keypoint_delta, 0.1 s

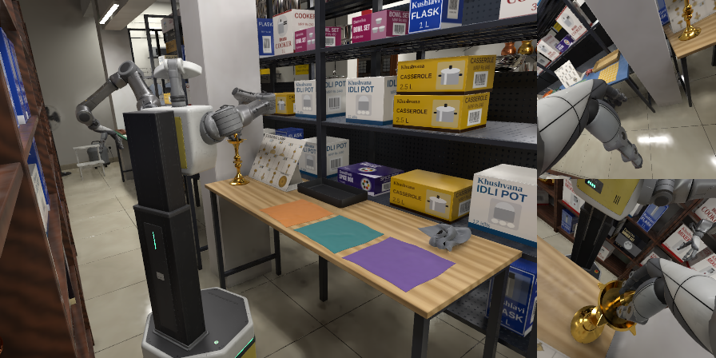R -212 318 2005, 0 100 0, -81 0 -59, 22, tips 15 32 135, 26 69 136, 7 71 136, -11 43 71. L -910 327 1900, 0 100 0, -55 0 -84, 104, tips 9 10 133, 25 -112 135, 7 -113 135, -11 -113 131. Base. Camera 597, -2 28 96, 100 6 0

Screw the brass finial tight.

R500500500486500490515501511t501516495i498489497m499490497r500500497 L500500500 B500500500
